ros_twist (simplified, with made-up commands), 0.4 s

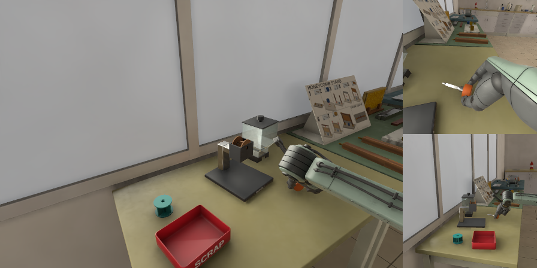R 544 -36 795, 51 -12 -85, -23 -97 -1, 18, tips 20 30 149, 20 79 150, 8 54 76, -14 51 68. Base. Camera 140 484 1260, 84 -36 -41, -41 -91 -5

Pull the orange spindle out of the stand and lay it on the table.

twist: {linear: {x: 0.001, y: -0.001, z: -0.019}, angular: {x: 0.00, y: 0.00, z: 0.00}}
gripper: {position: 0.003}
thumb: {thumb_x: 0.000, thumb_y: 0.000, thumb_z: 0.000}
index: {index_x: 0.000, index_y: 0.000, index_z: 0.000}
middle: {middle_x: 0.000, middle_y: 0.000, middle_z: 0.000}
ring: {ring_x: 0.000, ring_y: 0.000, ring_z: 0.000}
cmd_vel: {linear: {x: 0.000, y: 0.000}, angular: {z: 0.000}}
